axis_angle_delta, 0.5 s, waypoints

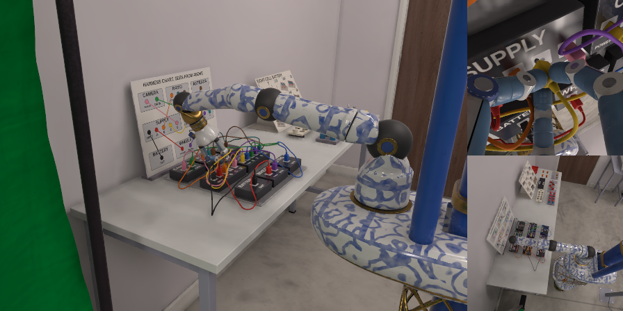R 622 -76 882, -37 -37 -85, -59 -61 53, 6, tips 0 -7 143, 13 5 146, -12 4 146. Base. Camera -92 1018 1375, 49 -80 -34, -85 -52 0

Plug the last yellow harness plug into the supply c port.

position: -1.2 -0.7 -0.2; rotation: 0.30 -0.84 0.45 0.2; gripper: 0.0; thumb: 0.0 1.0 -0.6; index: -2.2 -1.0 -1.4; middle: 2.2 -1.0 -1.4
